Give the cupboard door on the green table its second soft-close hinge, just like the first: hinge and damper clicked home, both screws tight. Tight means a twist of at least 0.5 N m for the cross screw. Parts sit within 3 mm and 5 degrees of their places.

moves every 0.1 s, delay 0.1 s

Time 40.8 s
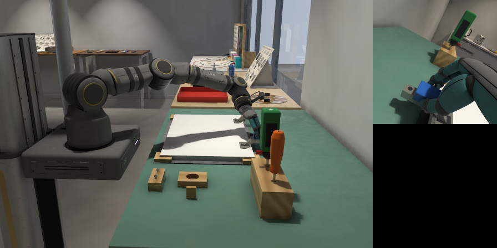C517 R564595511534591476485480403020t513520605i520552606m506553605e478540521

R499500493516501499500t503526491i498487495m499493497
R499501494514501499500t503527490i498486494
R499501495511500499500t503527491i498486495
R499500497507500500500
R500500499
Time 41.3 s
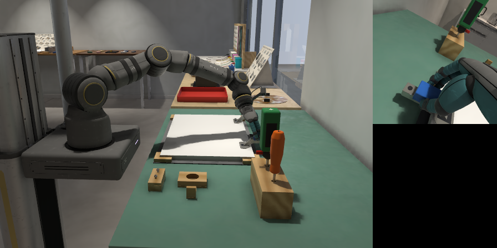C517 R564596511535593493485498401019t513520605i520551606m505553604e477532520

R500502500
R500504500
R500505500t502520494i498489496m500496498
R500505499t502519494
R500505499t502521493i498488495m500494498
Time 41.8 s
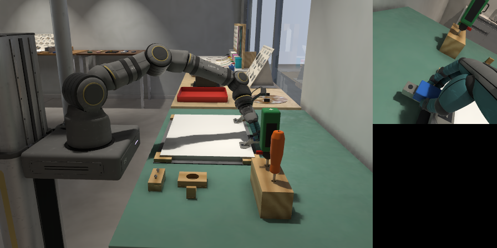C517 R564596511535594494485499401020t513521605i520552606m506554604e477531519

Rt502524492i498486495m499493498
R500502499t503526491i497485494m499492497
R500499499
R500498499
R500497499
hold
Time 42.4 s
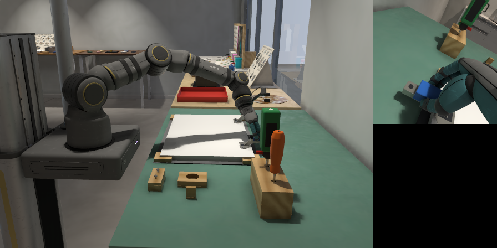C517 R564596511534594494485499401019t513521604i519552606m505554605e477531519

Rt502522493i499486495m500493498
Rt503524492i499485495m500492497
Rt503525491
Ri497485494
hold
R500496499
R499491499
R499487499
R499486501499500500500t503522493i499486495m499493497
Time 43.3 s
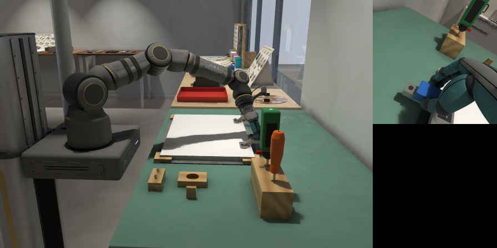C517 R564595511534594494485499401019t512521604i519552606m506554605e477531519

R500489502495500500500t503518495i499488496m500495498
R501491504489500501500
R501492504484500501500m500494498
R501493505482500501500
R500495504485500501500t503521493i498487495m499493497
